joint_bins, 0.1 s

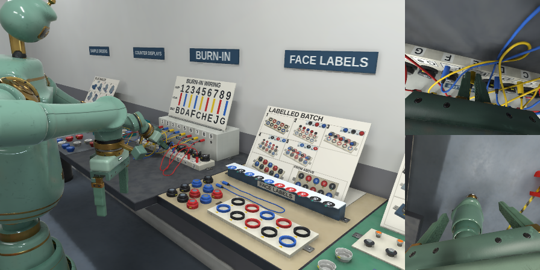R joints 60 98 -59 143 -122 98 -132, 285 -369 157, -1 0 -100, -54 -84 0, 110. L joints 49 48 -58 101 39 -83 -83, 593 326 43, 66 24 -71, -35 94 0, 11. Torso joints 305. Base. Camera 228 -1131 528, 34 90 -28, 93 -36 -1

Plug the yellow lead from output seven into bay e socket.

128 127 128 128 128 129 128 255 128 128 128 127 128 128 128 59 128 128 128 128
